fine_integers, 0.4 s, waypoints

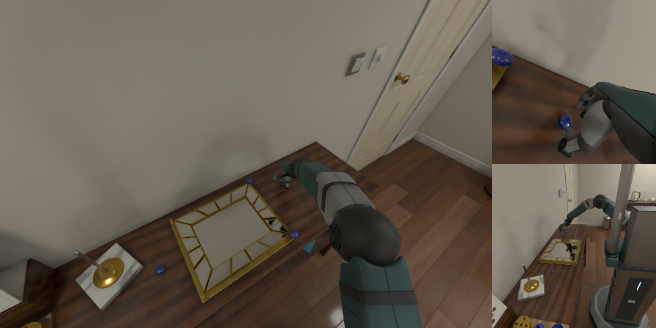R 436 628 823, 0 0 -100, 53 85 0, 26, tips 16 18 107, 17 75 108, 6 44 74. Base. Head 57 46. Camera -16 241 1514, 38 59 -72, 84 -54 0
43637,62776,82320,8645,30180,-7,2584,1631,1838,10686,1678,7469,10779,623,4375,7383,0,0,0,10002,7980

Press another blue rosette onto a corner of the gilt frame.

43575,62699,81750,8634,30192,37,2602,1639,1817,10685,1636,7434,10775,625,4335,7349,20,1,1,9991,7984
